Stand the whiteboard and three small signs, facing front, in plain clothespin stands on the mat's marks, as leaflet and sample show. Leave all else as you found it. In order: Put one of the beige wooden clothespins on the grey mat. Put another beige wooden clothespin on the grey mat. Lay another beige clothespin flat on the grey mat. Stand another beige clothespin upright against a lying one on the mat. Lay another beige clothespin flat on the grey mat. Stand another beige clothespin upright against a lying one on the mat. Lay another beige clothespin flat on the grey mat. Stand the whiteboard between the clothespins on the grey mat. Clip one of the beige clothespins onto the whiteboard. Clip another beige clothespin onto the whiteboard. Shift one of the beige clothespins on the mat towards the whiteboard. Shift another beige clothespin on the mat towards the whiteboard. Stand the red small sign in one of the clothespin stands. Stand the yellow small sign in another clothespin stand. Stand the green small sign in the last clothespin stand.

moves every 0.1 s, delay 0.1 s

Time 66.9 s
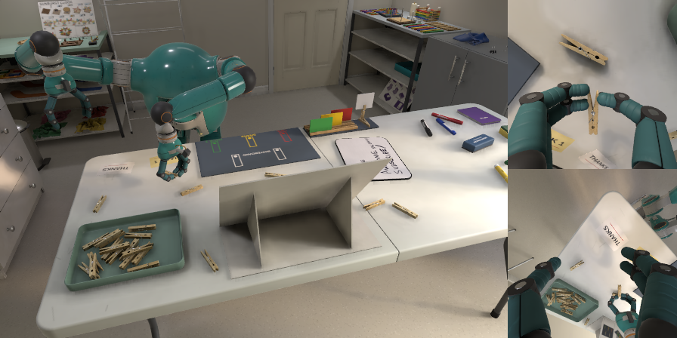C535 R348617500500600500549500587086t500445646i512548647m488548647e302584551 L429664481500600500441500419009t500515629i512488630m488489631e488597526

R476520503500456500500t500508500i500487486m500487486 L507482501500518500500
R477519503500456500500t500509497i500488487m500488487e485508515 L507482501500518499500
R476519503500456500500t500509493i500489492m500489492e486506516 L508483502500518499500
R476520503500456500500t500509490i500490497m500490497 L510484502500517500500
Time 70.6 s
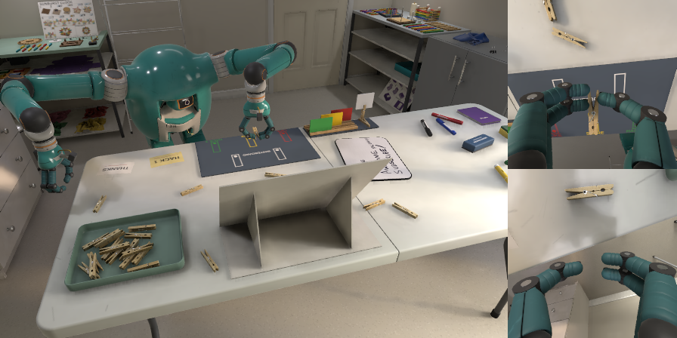C535 R352658459500600500498500400024t500479629i512520630m488520630e305598512 L504647517501600500401501486009t500515630i512489630m488489630e529593591

B505480576
B504481574
B504482569
B504483561
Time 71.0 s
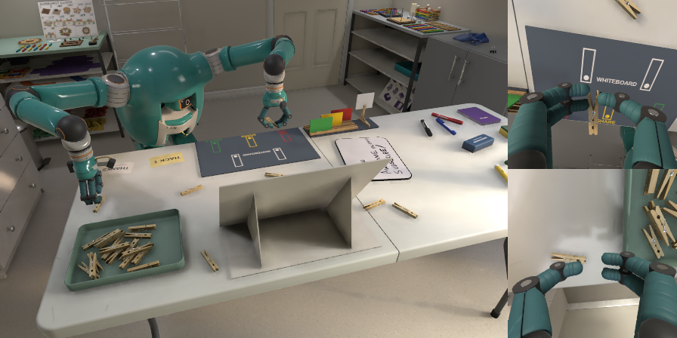C535 R385658447500600500521500402024t500479629i512520630m488520630e326598488 L519647538501600500407501464009t500515630i512489630m488489630e527593615

B503485555
B502488546
B502490538
B502493528
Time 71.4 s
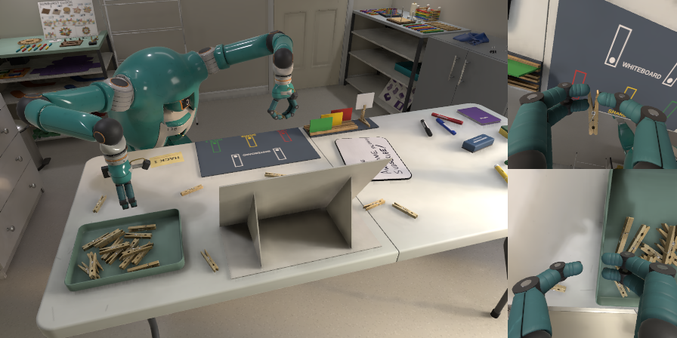C535 R408658443500600500536500407024t500479629i512520630m488520630e342598475 L526647554501600500414501450009t500515630i512489630m488489630e522593630

B501495518
B500498508
hold
hold
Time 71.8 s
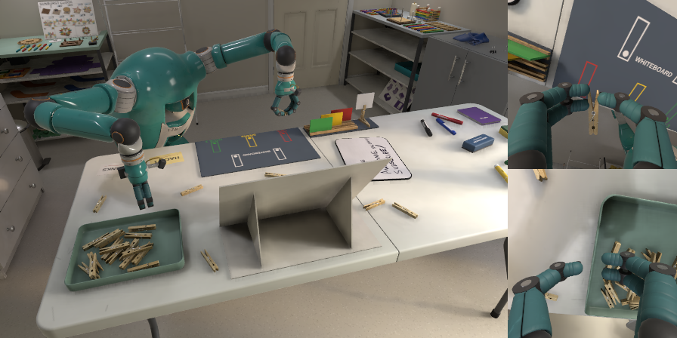C535 R415658442500600500540500409024t500479629i512520630m488520630e346598473 L528647559501600500416501446009t500515630i512489630m488489630e521593634

hold
hold
hold
R503500488
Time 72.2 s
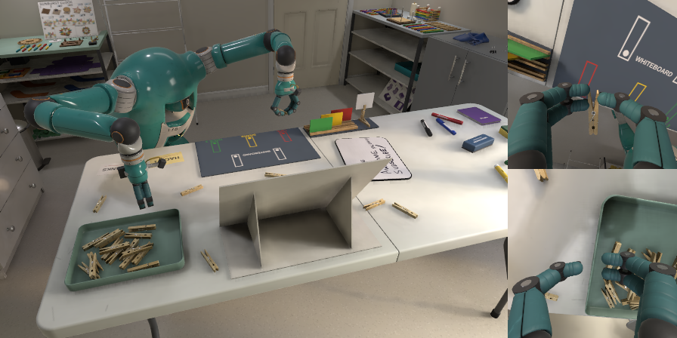C535 R415658443500600500540500409024t500479629i512520630m488520630e346598473 L528647559501600500416501446009t500515630i512489630m488489630e521593634

R506500475
R509500464
R511501456
R511503454
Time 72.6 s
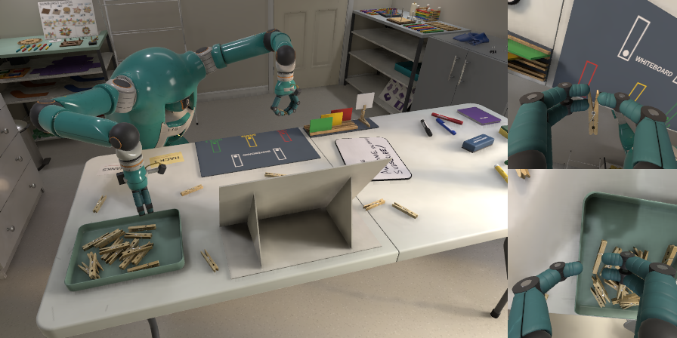C535 R417658433500600500540500408024t500479629i512520630m488520630e352601470 L528647559501600500416501446009t500515630i512489630m488489630e521593634

R511507455499499500500
R509513462
R507519471
R504519482
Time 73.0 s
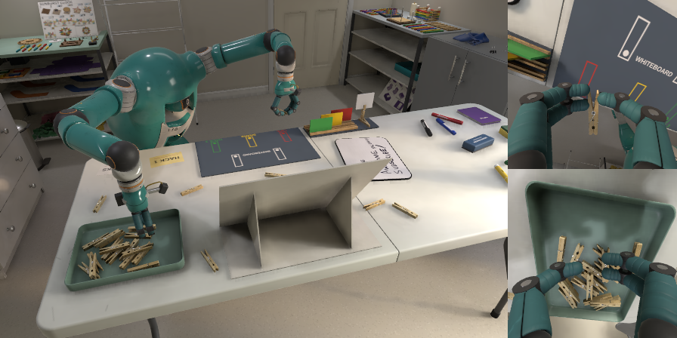C535 R422663413500600501541501409024t500479629i512520630m488520630e371608467 L528647559501600500416501446009t500515630i512489630m488489630e521593634

R502515491
R500508497
hold
R500500500500500500500
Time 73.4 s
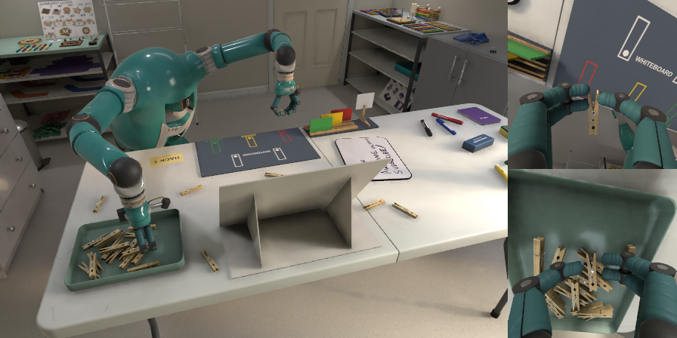C535 R423668410500600500541500409024t500479629i512520630m488520630e374610466 L528647559501600500416501446009t500515630i512489630m488489630e521593634

hold
hold
hold
R500500500
R501502499
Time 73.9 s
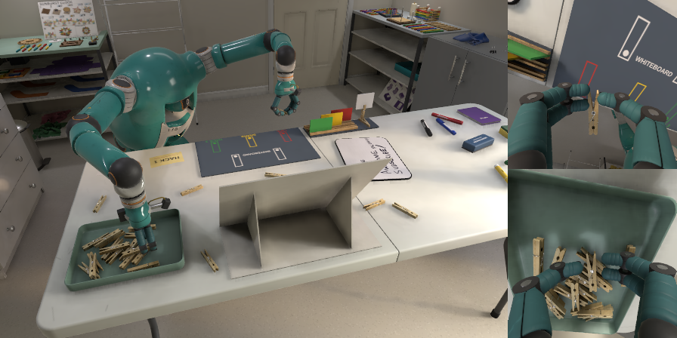C535 R423668410500600500541500409024t500479629i512520630m488520630e374610466 L528647559501600500416501446009t500515630i512489630m488489630e521593634

R501505499500501500500
R501506500
R500505500500501500500
R500505500
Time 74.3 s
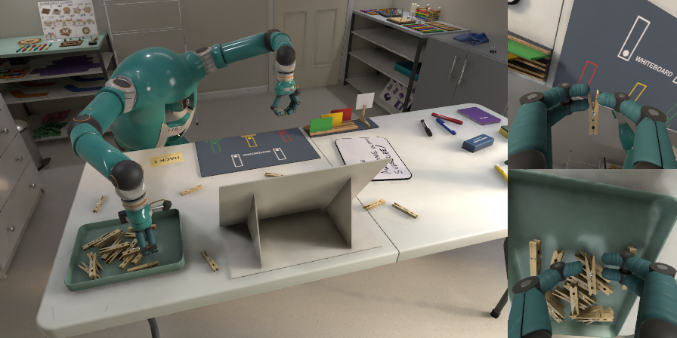C535 R423670409500600500540500408024t500479629i512520630m488520630e375611466 L528647559501600500416501446009t500515630i512489630m488489630e521593634

R500506500
R500506500
R500505500 Lt500495498m500504499
R500505500
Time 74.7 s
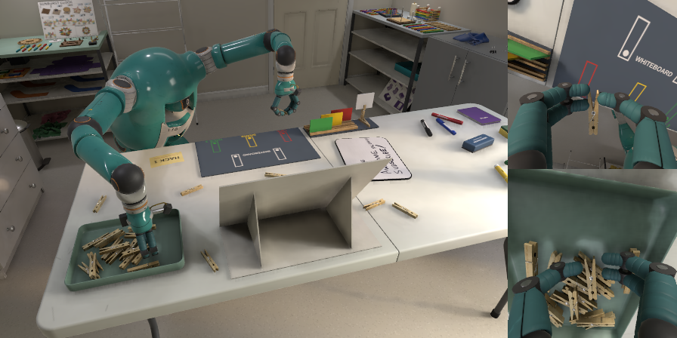C535 R423673409500600500540500408024t500479629i512520630m488520630e374612466 L528647559501600500416501446009t500515630i512489630m488489630e521593634

R500504500
hold
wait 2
Rt500506500i500496500m500496500
hold
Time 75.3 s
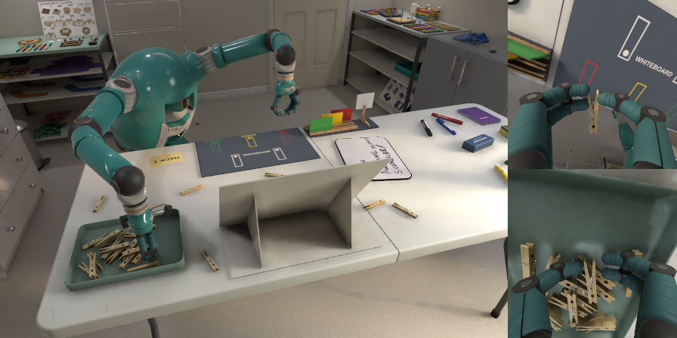C535 R423674409500600500540500408024t500479629i512520630m488520630e374613466 L528647559501600500416501446009t500515630i512489630m488489631e521593634

Ri500496500m500496500
Rt500503500i500496500m500496500
Rt500502500i500496500m500496500
Rt500503500i500496500m500496500
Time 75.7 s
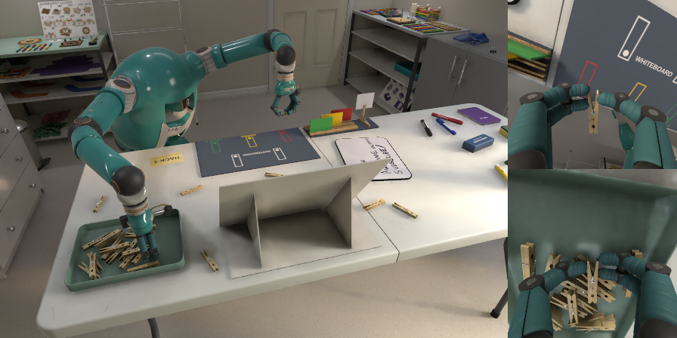C535 R423674409500600500540500408013t500485629i512515630m488515630e374613466 L528647559501600500416501446009t500515630i512489630m488489631e521593634

Rt500498500i500501500m500498500
Rt500501498i500499499m500499499
Rt500503497i500497498m500498498
Rt500506497i500496498m500497498
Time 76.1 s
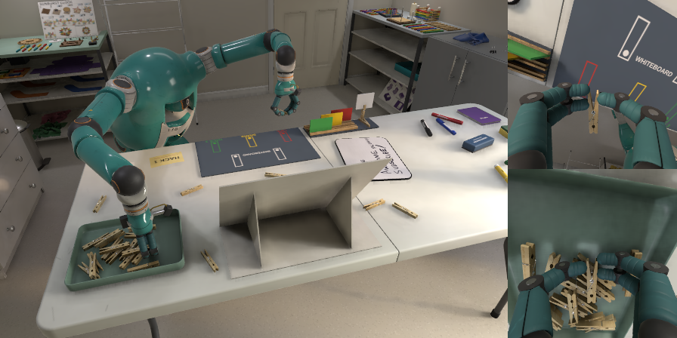C535 R423674409500600500540500408012t500485629i512514630m488513630e374613466 L528647559501600500416501446009t500515630i512489630m488489631e521593634

Rt500505498
Ri500496499m500496499 Li500506496m500504497
hold
hold
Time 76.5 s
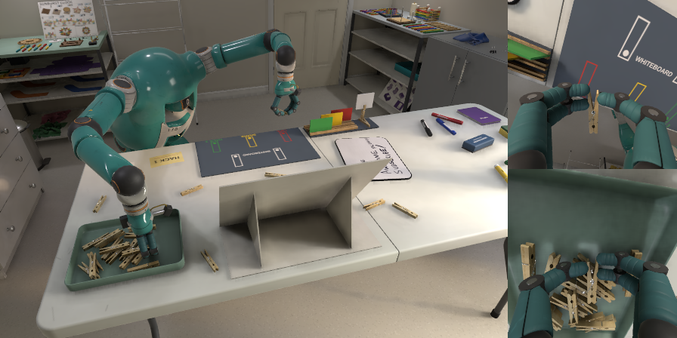C535 R423674409500600500540500408010t500486628i512513630m488513630e374613466 L528647559501600500416501446009t500515630i512489630m488489631e521593634

R502485503500502500500t500505498i500495498
R504471509500506500500
R512467524500513500500
R520473540500519500500
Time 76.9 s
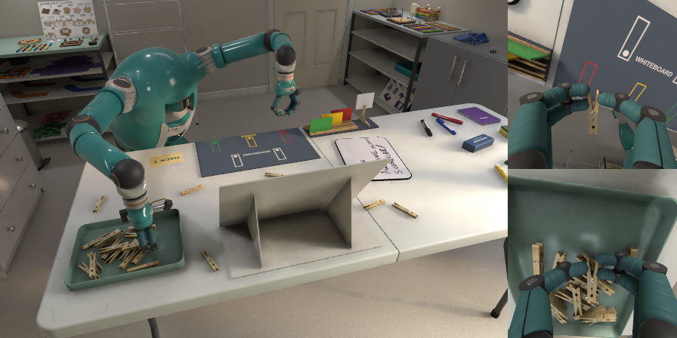C535 R424666412500600500534500406009t500486629i512513630m488512630e372608467 L528647559501600500416501446009t500515630i512489630m488489630e521593634

R525482550500521500500e488485502
R526491554500522500500
R527496555501523500500
R528498555501523500500
